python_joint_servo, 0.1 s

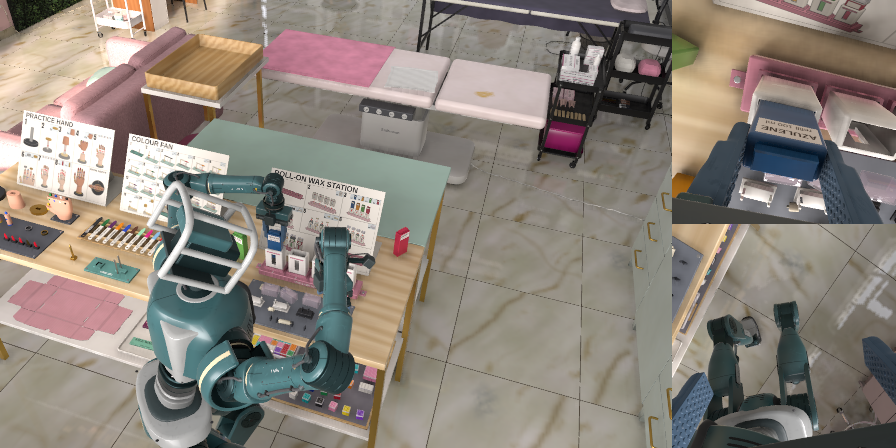R joints 152 42 -109 109 -40 100 -116, 311 -166 390, 0 0 -100, 0 -100 0, 110. L joints 109 81 -102 114 -85 95 -102, 380 389 160, 0 2 -100, 71 -71 -1, 49. Torso joints 352. Base. Camera -165 -1052 1466, 37 68 -63, 89 -45 4
right.servo_j([2.655, 0.737, -1.904, 1.909, -0.701, 1.740, -2.031])
right.gripper.move(0.110)
left.servo_j([1.906, 1.406, -1.785, 1.983, -1.489, 1.661, -1.780])
left.gripper.move(0.049)
torso.move(0.352)
base.move(0.000, 0.000, 0.000)

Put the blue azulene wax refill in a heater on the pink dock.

left.servo_j([1.847, 1.415, -1.810, 1.994, -1.534, 1.588, -1.779])
left.gripper.move(0.042)
